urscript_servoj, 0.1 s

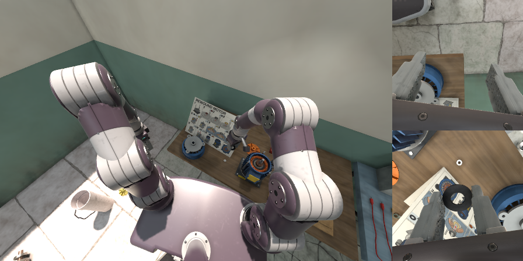R joints -17 21 35 96 -2 29 -23, 413 -86 236, 0 -2 -100, -67 75 -1, 37. L joints 42 6 25 122 0 26 -71, 269 379 297, 0 0 -100, 47 88 0, 80. Torso joints 849. Base. Camera 11 21 914, 55 16 -82, 27 -96 0
servoj([-0.2925, 0.3659, 0.6065, 1.6712, -0.0365, 0.5023, -0.4042]) # right
rq_move(154) # right
servoj([0.7385, 0.1027, 0.4415, 2.1352, 0.0053, 0.4564, -1.2344]) # left
rq_move(38) # left
set_torso([0.849])
set_base([0.000, 0.000, 0.0000])

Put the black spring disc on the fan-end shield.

servoj([-0.4290, 0.4830, 0.5746, 1.5495, -0.0103, 0.5331, -0.2910]) # right
rq_move(178) # right
servoj([0.7396, 0.1037, 0.4412, 2.1340, 0.0082, 0.4579, -1.2379]) # left
set_base([0.000, 0.000, -0.0001])
